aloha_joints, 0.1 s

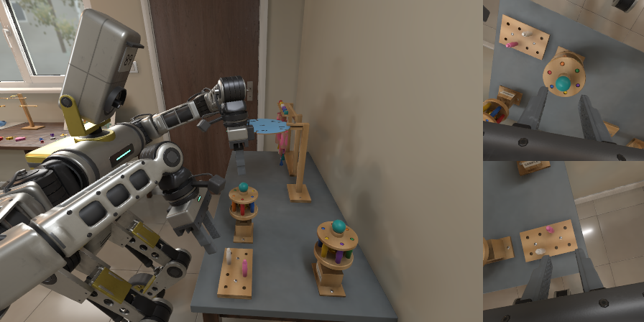R joints 102 61 -83 125 -97 90 64, 427 -222 153, 40 0 -92, 0 -100 0, 34. L joints 111 6 -82 71 -78 100 -102, 470 -25 234, 10 -6 -99, -18 98 -8, 44. Torso joints 238. Base. Camera 527 -586 513, -9 90 -42, 100 9 -1
[1.929, 0.111, -1.438, 1.235, -1.354, 1.751, -1.786, 0.40, 1.776, 1.059, -1.456, 2.173, -1.689, 1.572, 1.110, 0.31, 0.238, 0.000, 0.000, 0.000]

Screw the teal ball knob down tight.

[1.960, 0.176, -1.406, 1.350, -1.379, 1.703, -1.731, 0.40, 1.775, 1.059, -1.457, 2.174, -1.689, 1.571, 1.110, 0.31, 0.238, 0.000, 0.000, 0.000]
